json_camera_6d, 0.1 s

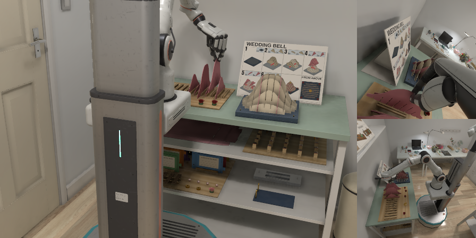R 194 -308 2018, 5 94 33, 90 10 -43, 0, tips 22 59 176, 23 77 178, 9 63 89, -14 59 80, -31 59 72. Base. Camera 1372, 2 -94 -35
{"arm": {"position": [0.194, -0.308, 2.018], "rotation": [0.437, -0.321, 0.840, 0.898, 0.105, -0.428], "gripper": 0.000, "thumb": [0.022, 0.059, 0.176], "index": [0.023, 0.077, 0.178], "middle": [0.009, 0.063, 0.089], "ring": [-0.014, 0.059, 0.080], "little": [-0.031, 0.059, 0.072]}, "base": [0.000, 0.000, 0.000]}

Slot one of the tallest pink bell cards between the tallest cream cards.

{"arm": {"position": [0.196, -0.346, 2.003], "rotation": [0.437, -0.322, 0.840, 0.898, 0.105, -0.427], "gripper": 0.000, "thumb": [0.023, 0.070, 0.172], "index": [0.025, 0.066, 0.174], "middle": [0.009, 0.064, 0.089], "ring": [-0.014, 0.061, 0.079], "little": [-0.030, 0.059, 0.072]}, "base": [0.000, 0.000, 0.000]}
